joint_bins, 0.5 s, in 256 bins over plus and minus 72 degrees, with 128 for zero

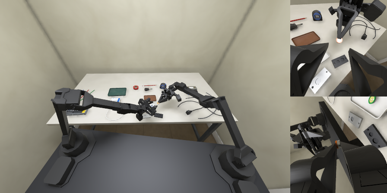R joints 30 53 51 63 96 160, 420 -49 939, -63 66 -41, 31 -27 -91, 8. L joints 64 20 106 -102 21 -69, 374 -6 953, 67 -57 -47, -67 -74 -6, 45. Camera -125 9 1511, 72 8 -69, 11 -99 0

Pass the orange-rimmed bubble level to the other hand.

125 110 168 125 92 127 14 138 104 153 135 137 128 173
